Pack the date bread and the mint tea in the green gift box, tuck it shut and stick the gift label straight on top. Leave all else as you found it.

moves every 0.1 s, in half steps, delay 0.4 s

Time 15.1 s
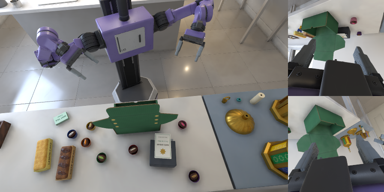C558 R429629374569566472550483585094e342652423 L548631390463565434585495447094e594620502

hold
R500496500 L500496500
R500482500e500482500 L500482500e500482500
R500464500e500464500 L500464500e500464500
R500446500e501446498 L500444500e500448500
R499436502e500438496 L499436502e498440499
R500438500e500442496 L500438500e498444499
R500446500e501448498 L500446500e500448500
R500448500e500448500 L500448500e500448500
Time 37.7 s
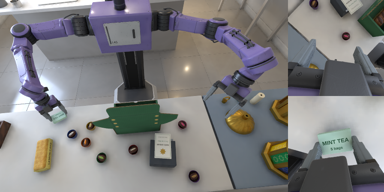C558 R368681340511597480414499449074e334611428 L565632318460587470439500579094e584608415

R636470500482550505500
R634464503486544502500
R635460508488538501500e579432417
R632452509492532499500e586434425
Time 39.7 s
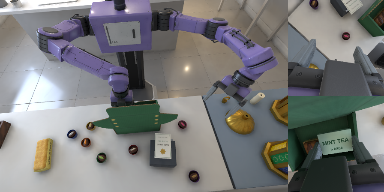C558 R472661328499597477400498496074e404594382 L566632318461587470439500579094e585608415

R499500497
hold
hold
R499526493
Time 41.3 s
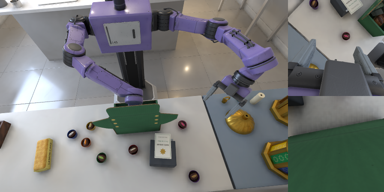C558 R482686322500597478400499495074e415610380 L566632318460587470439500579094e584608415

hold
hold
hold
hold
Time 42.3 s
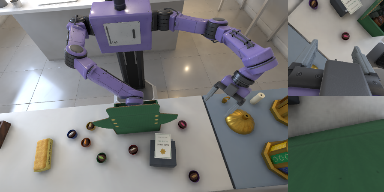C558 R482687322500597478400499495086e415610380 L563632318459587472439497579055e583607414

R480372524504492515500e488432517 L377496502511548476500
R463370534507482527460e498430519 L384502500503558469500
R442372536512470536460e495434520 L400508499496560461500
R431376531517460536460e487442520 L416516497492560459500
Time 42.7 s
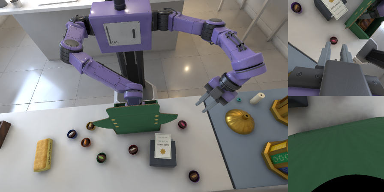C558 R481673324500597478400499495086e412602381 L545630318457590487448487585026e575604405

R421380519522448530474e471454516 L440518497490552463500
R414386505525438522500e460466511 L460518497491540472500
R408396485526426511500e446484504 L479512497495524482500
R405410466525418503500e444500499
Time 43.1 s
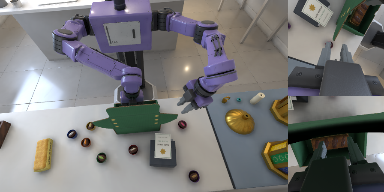C558 R474652329488598482403485482045e410591384 L528631317473596499476494597026e563600396

R408430450524410495500e446518493 L498504499499504497500
R412448441520408489500e455530488
R422470439516406483500e464540484
R433486439513408480500e473546486 L500500500
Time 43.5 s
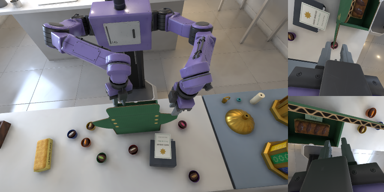C558 R462637329484598488415480451027e405587385 L523633317485599499493500600026e558600394

R446504445511408476500
R457520450507412475500
R472530465504424477500
R487534479500438480500
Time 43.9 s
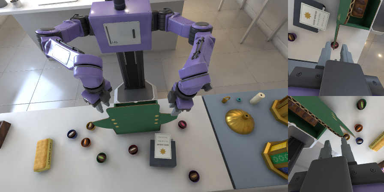C558 R449628320495600494450492414027e397591384 L523633317486599499494500600026e558600394

R497524492499460487500
R499514497499480493500
hold
hold
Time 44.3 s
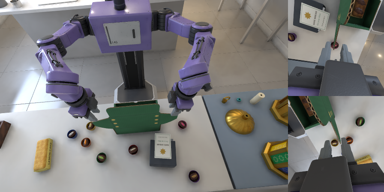C558 R442632312511599500498500400027e394600381 L523633317486599499494500600026e558600394

hold
R504514502 L498516499
R508530501499500502500 L494532499501500498500
R510542502e493526497 L494546499
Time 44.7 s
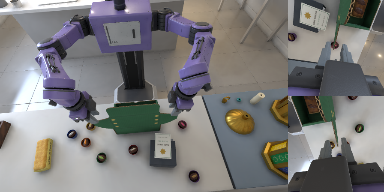C558 R442633312515599501506500400027e393602381 L523633317486599499494500600026e558600394

R511546500e496528494 L494548499
R506542501 L494542499
R505536502 L496534500e507524499
L497524501
R502512501
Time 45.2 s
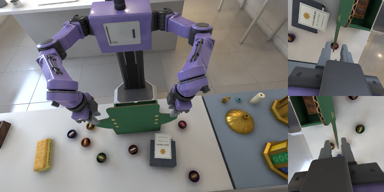C558 R443638312514599501506500400027e392605380 L522638317486599499493500600026e559602394

R500504500
R500502500500500500474 L500500500500500500474
hold
hold
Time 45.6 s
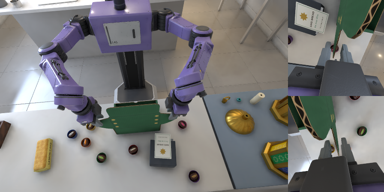C558 R444643312514599501506500400027e391607380 L521643317486599499493500600026e560605394

hold
hold
hold
R500500504500510500500 L498498505500490500500
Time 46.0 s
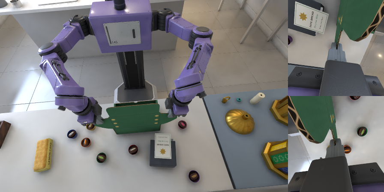C558 R444644312514599500506500400002e391607380 L521644317487599499493500600002e560605393

R500500509500522500500 L498498510500480500500
R500500515500536500500 L497498516500466500500
R500498520500544500500 L495498520500458500500
R502498521502548501500e472496509 L493500521500452500500
R504498521502550501500 L493500521502450501500
R506500520502550501500 L491500520502448501500
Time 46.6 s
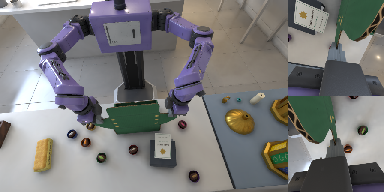C558 R444644313514599499497499400002e389606381 L521644318487599498485500599002e561605395

R508500521500552500500 L491500520500448500500
R510500522500552500500 L489498519500448500500e514488513
R511498520500552500500 L487498518500450500500e512490512
R512498518502550501500 L486498518502450501500e506488507
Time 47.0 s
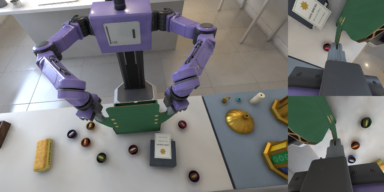C558 R444644316513599496471500404002e385605382 L520644321488599494459500591002e565603398

R512500518502550501500 L484498517500450500500e505482509
R514500517502550501500 L485500515500448500500e502484505
R516500518500550500500 L483498514500450500500
R517500516500550500500 L483498514500450500500
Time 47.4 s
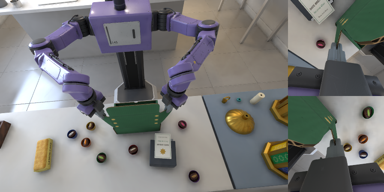C558 R445644319512599492447499415002e382603383 L519644323489599491438500578002e567601399

R518500514500550500500e511482500 L482498512500450500500
R518500513500550500500e513482501 L480498511500450500500
R519500511500550500500e518482499 L479498508500448500500
R519498511500550500500e520480500 L479498508500450500500
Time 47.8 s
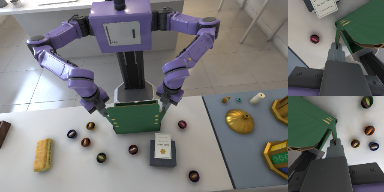C558 R448644322509599489424500436002e382599384 L516644326493599488416500555002e568598401

R522500510500550500500e522482499 L480498506500450500500
R522500510500550500500 L480500506500450500500
R522502510498550499500 L478500505497450501500
R521504512492548499500 L478504510491452500500
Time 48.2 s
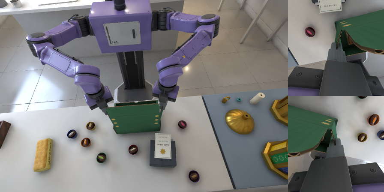C558 R451644323505599487409500460002e384596384 L513644327496599486404500529002e566595401

R519508517482544496500 L480506515482456501500e508486512
R511514525471530496500 L485514524470470499500
R505520533460514495500e454488519 L492520533461486500500
R499526537455502497500e444494521 L496526538455498497500
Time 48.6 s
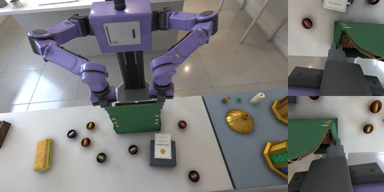C558 R454644325502599484401500487002e387593385 L509644328500599485400500501002e564591401

R495530540452496498500e447498520 L498528539451504496500
R494534537452494500500e455500517 L499532537452506494500
R495536535452494500500 L500534533454506495500
R498534530459494499500 L500532529460506495500
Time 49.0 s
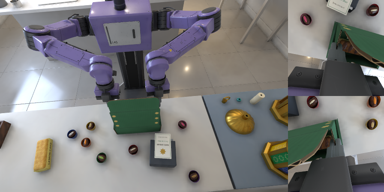C558 R455646328501595469400501500002e384590387 L508646332503595469401499488002e567590404

R498528523468496499500 L499526522469504497500
R500518515481498498500 L498516514481502498500
hold
hold
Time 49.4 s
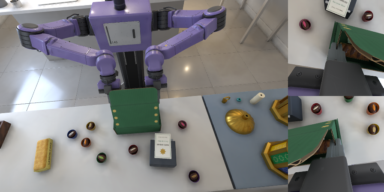C558 R455651334502583444400501497002e376590390 L508652337504583444400499491002e576593410

R500504500500498500500
hold
hold
hold
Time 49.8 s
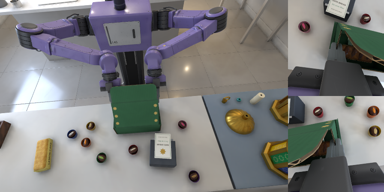C558 R454654336503576435400501496002e374590390 L508654340504576435400498492002e579595412

R502502501500500500512
L500498500501500498500
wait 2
R497488507 L501498498498500499500
R496470524
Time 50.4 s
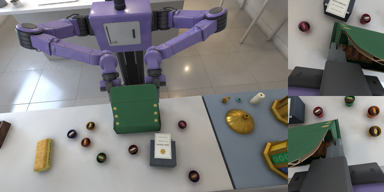C558 R455654336504575434400501495014e374590390 L507654340504576435400499492002e579595412

R495458535506502492500
R495456540515504476500e453498527
R492466533526508457500
R488472527534510443500 L498500499
